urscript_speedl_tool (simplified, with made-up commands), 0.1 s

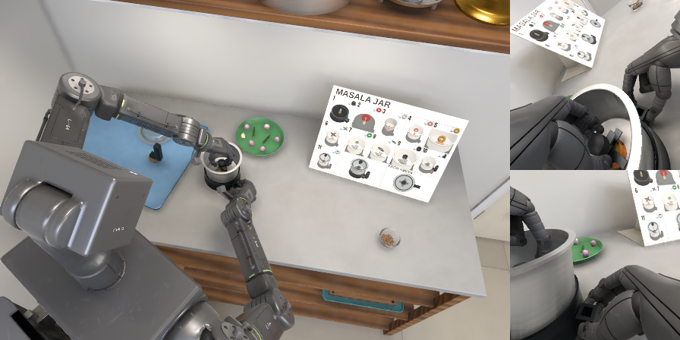R -11 1058 626, -42 71 56, 80 0 60, 16, tips 13 23 105, 21 51 105, 5 52 106, -8 36 47, -18 35 43. L -63 1000 681, -2 100 -2, -95 -2 -32, 25, tips 12 -21 104, 20 -59 106, 5 -58 106, -8 -35 50, -18 -33 46. Base. Camera 1082, 4 83 55, 100 -5 0

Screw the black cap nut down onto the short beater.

right: speedl(in_tool([0.000, 0.000, 0.000, 0.00, 0.00, 0.00]), a=5)
right: rq_move(251)
right: set_thumb([0.000, 0.000, 0.000])
right: set_index([0.000, 0.000, 0.000])
right: set_middle([0.000, 0.000, 0.000])
right: set_ring([0.000, 0.000, 0.000])
right: set_little([0.000, 0.000, 0.000])
left: speedl(in_tool([-0.007, -0.002, -0.002, 0.04, -0.02, -2.22]), a=5)
left: rq_move(176)
left: set_thumb([0.000, 0.000, 0.000])
left: set_index([0.000, 0.000, 0.000])
left: set_middle([0.000, 0.000, 0.000])
left: set_ring([0.000, 0.000, 0.000])
left: set_little([0.000, 0.000, 0.000])
set_base([0.000, 0.000, 0.00])
